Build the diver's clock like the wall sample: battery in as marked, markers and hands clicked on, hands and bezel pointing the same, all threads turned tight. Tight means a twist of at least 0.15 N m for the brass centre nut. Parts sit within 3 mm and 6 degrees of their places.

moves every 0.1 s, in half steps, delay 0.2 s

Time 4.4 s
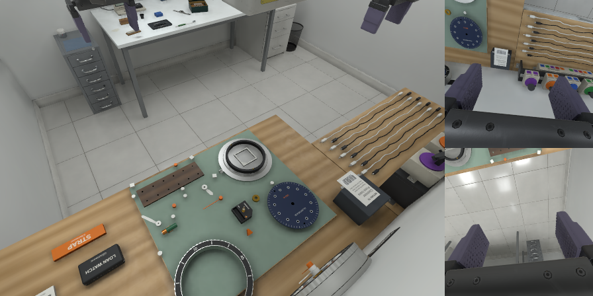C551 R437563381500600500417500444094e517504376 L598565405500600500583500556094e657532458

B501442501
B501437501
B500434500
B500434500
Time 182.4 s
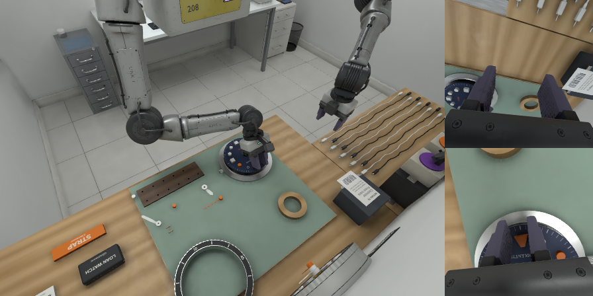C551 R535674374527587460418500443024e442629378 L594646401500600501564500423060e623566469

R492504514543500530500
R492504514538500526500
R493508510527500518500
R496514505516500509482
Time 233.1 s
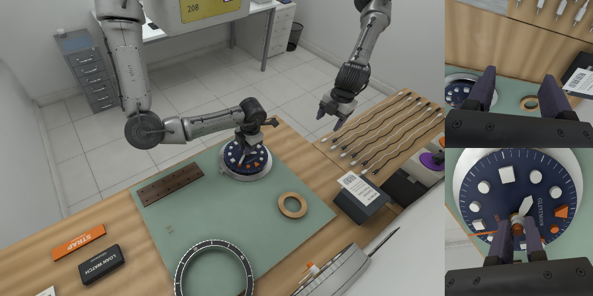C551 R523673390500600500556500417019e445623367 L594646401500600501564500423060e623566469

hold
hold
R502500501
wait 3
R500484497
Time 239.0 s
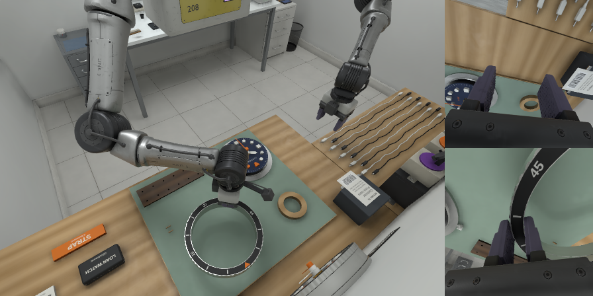C551 R507661334500600500483500401018e427611352 L594646401500600501564500423060e623566469

R531500618500500500500
R533498617
R533498617
R533498617
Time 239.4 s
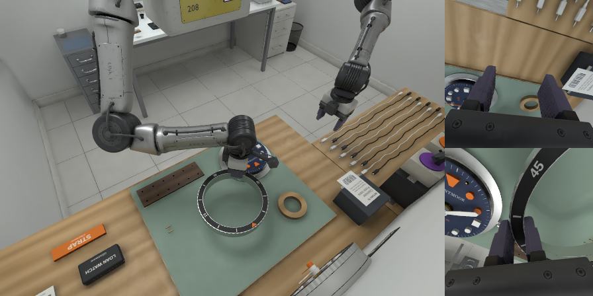C551 R514661360500600500482500402018e432618360 L594646401500600501564500423060e623566469

R531500618500502500500
R531500618
R531502618
R531504616497500500500
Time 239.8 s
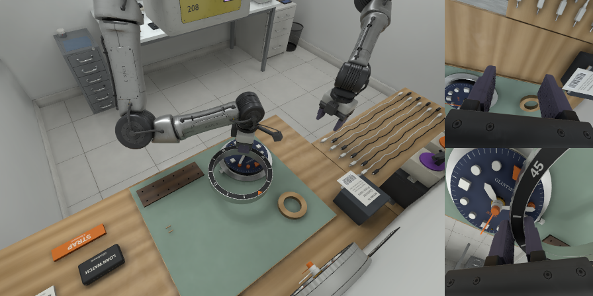C551 R520661385500600501482501402018e441625371 L594646401500600501564500423060e623566469

R527520598
R519538574
R508544539
R502538511
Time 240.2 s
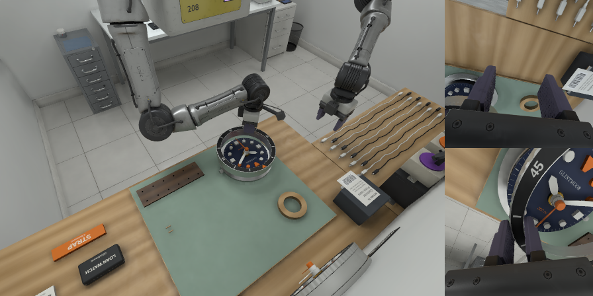C551 R527663409500600500481500402018e450631384 L594646401500600501564500423060e623566469

R500522497
hold
hold
hold
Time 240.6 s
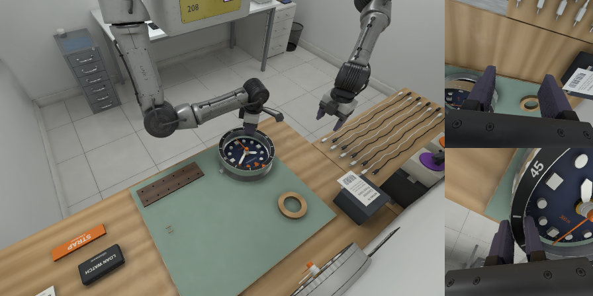C551 R528671414500600500481500402018e451632388 L594646401500600501564500423060e623566469

hold
hold
R501498498
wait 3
R501502496
R503508492497502500500
R502512494
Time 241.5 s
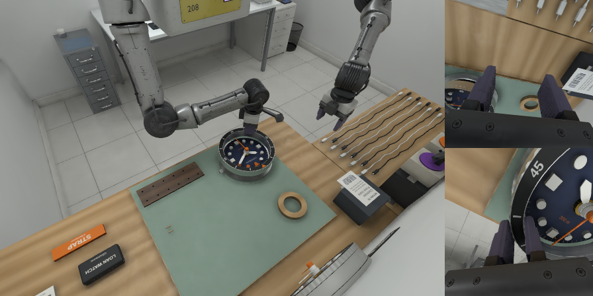C551 R528671414500600500481500402018e451632388 L594646401500600501564500423060e623566469

R501512498497500500500
R500516500
R500522500
R500526500
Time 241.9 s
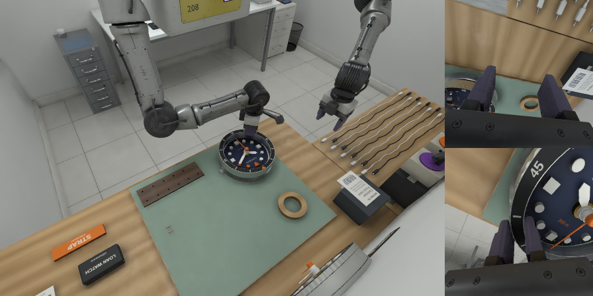C551 R528672413500600499480499402018e451632388 L594646401500600501564500423060e623566469

R500532500
R494532501
R496516499
R498508499
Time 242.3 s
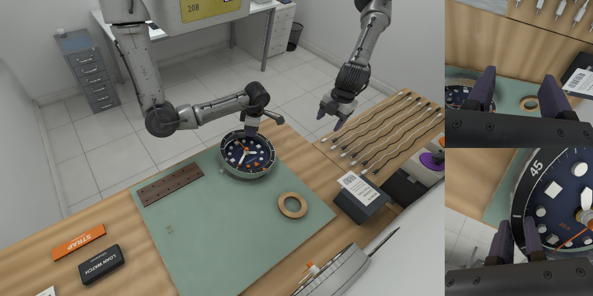C551 R529674413500600499481499402018e451632388 L594646401500600501564500423060e623566469

R498510499
R498510499
R498512499
hold
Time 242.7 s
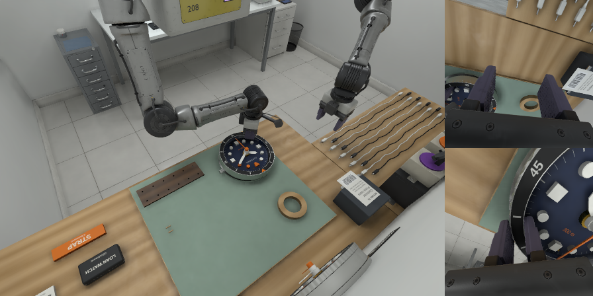C551 R529678413501600499481499402018e450633389 L594646401500600501564500423060e623566469

hold
R498506499
R498500499
hold
hold
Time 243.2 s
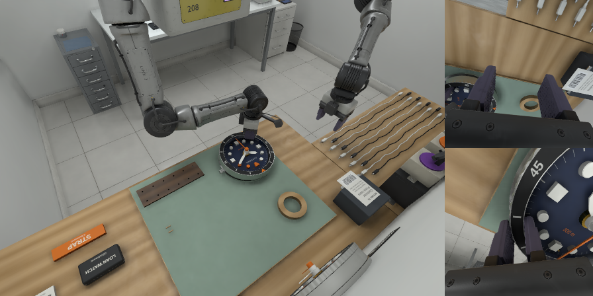C551 R529678413501600499481499402018e450633389 L594646401500600501564500423060e623566469

hold
R498502499
R498504499
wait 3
R500504497
hold
R497504498
R497504500
hold
R500504500
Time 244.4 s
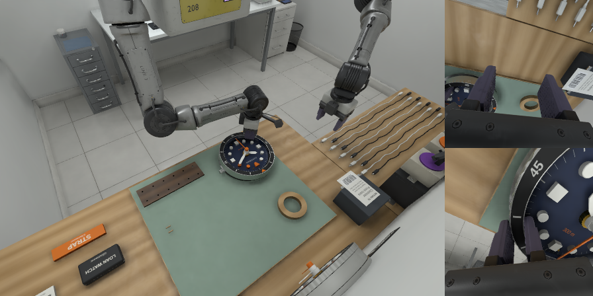C551 R529678413501600499481499402018e450633389 L594646401500600501564500423060e623566469

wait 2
R502504501
R503504500
R502504497
R501504496
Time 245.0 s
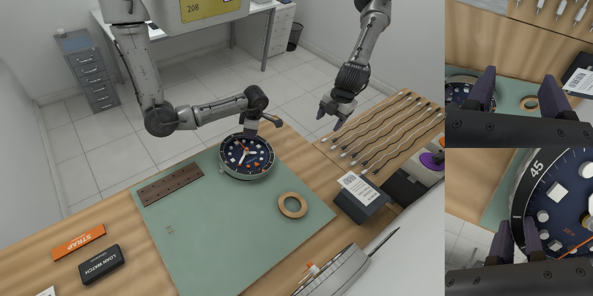C551 R529678413500600499480499402018e451633389 L594646401500600501564500423060e623566469

R498502496
hold
R498502493
R495504494
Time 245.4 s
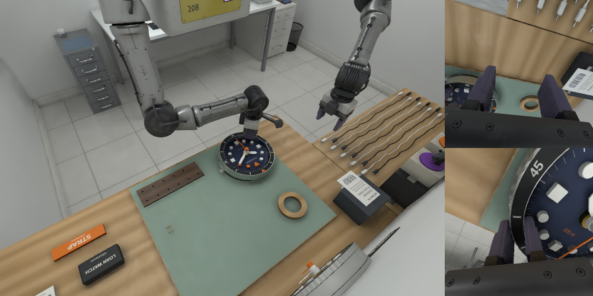C551 R529678413500600499480500402018e451633389 L594646401500600501564500423060e623566469

R494504495
R492504497
hold
R492504497
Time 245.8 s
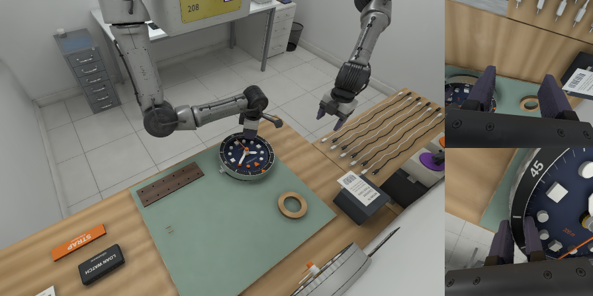C551 R529678413501600500480500402018e450633389 L594646401500600501564500423060e623566469

R491504498
R492506501
R493506502
R495506504
R496506505
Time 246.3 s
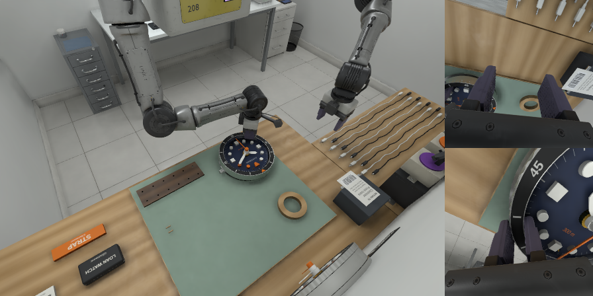C551 R528678413502600499481499402018e449633389 L594646401500600501564500423060e623566469

R499506504
R501504506
hold
R504504505
